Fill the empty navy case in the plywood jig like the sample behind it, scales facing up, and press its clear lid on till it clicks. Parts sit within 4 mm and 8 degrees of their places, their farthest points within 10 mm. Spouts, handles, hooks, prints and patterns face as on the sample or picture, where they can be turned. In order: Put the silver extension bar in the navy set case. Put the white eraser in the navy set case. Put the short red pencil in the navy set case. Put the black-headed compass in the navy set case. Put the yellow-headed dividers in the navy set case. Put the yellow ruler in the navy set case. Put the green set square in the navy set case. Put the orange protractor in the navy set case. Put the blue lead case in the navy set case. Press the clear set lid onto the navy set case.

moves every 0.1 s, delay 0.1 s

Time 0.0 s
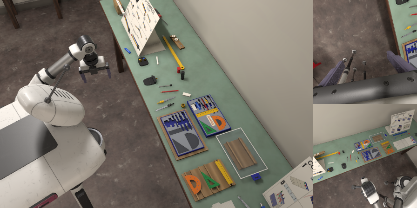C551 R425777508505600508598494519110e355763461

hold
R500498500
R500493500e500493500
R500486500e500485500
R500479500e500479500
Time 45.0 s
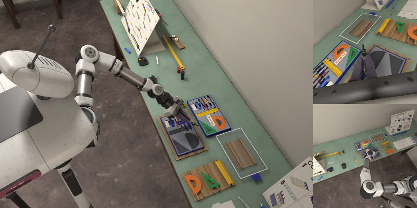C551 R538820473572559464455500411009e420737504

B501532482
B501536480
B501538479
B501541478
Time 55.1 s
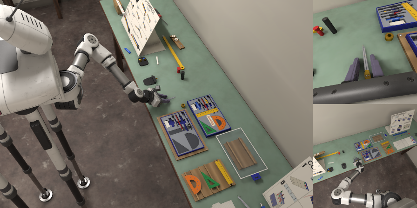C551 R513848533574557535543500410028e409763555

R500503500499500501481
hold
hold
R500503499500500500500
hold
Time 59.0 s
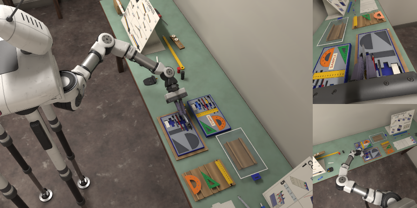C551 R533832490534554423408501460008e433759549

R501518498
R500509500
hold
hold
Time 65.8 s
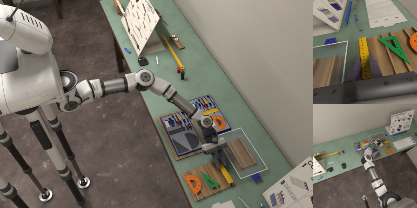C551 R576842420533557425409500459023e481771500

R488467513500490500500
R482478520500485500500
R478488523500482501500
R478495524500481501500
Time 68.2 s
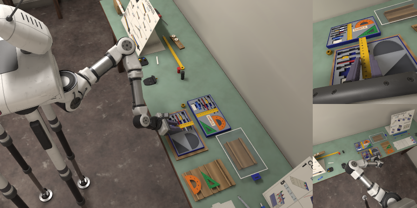C551 R524835475578557528534500406024e460750531

R500508501
R500503500
hold
hold
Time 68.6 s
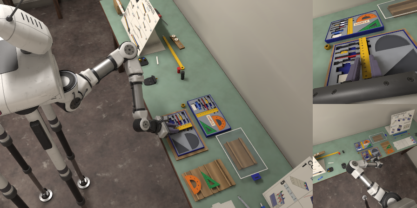C551 R523840476577557529536500407024e461755530

R501503499
R501506498
R501507498
R500505499
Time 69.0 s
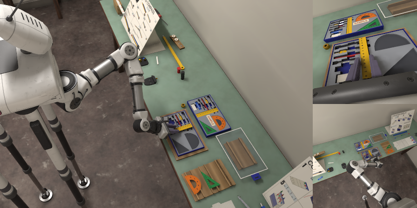C551 R524842475577557529535500406024e461756530

R500503500
hold
hold
hold
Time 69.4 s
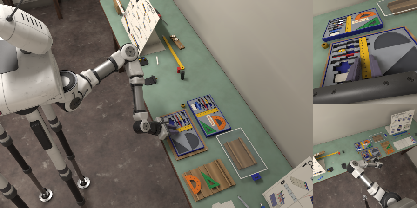C551 R524843475577557529535500406024e462757530

R500500500500501500510
R500500500500501500505
hold
hold
hold
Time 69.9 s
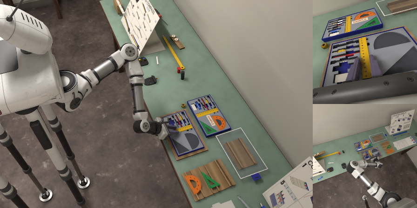C551 R524843475577557529535500406028e461757530

hold
R500497500
R500492500
R501482498500500500492
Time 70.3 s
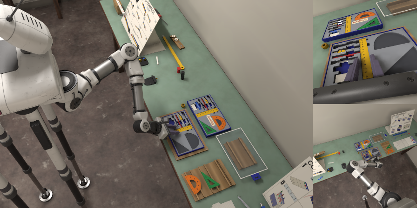C551 R524842475577557529535500406029e461757530

R503470495500502500500e496475500
R509467485500506500500e498472497
R517473471500512500500e504477490
R523483460500516500500e509485488
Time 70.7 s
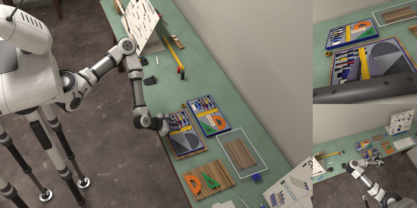C551 R526831470579557524529500404021e460748530

R525491457500518500500e512492485
R525496456499519500500e512496485
R525498455499519500500
R525498455500519500500
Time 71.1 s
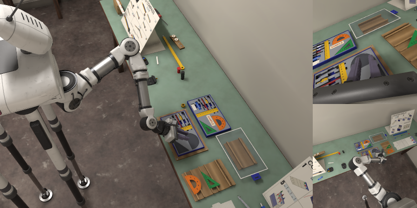C551 R537827452582557502503500400021e465743524

R525499455500518500500
R525500456500518500500
R525501456499519500500
R525502456499519500500
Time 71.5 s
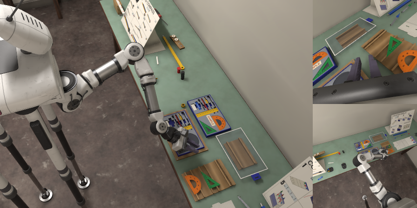C551 R548827433580557481476500403021e471744516

R525503456500519500500
R525504455500519500500
R525504456500518500500
R522511461500516500500
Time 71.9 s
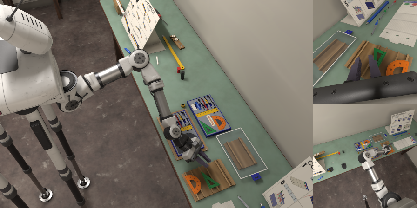C551 R559828414571557459450500413021e477746506

R516520470500513500500
R510525482500508500500
R505521493
R501513499500501500500
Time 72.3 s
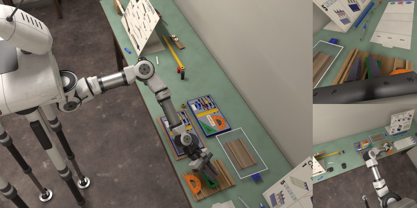C551 R565836402564557449437500422021e483752495

hold
hold
R500501500
hold
R500502499
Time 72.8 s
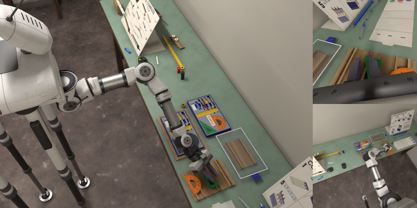C551 R565838402564557448437501423021e483755495

R499505499
R499509499499500501500
R500512499
R500512499
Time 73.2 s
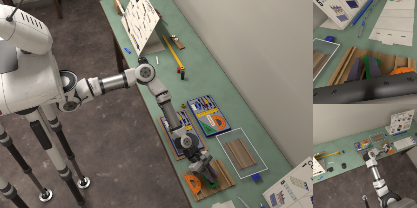C551 R565840402563557448437500423021e483757495

R500510499
R500506499
R500502500
hold
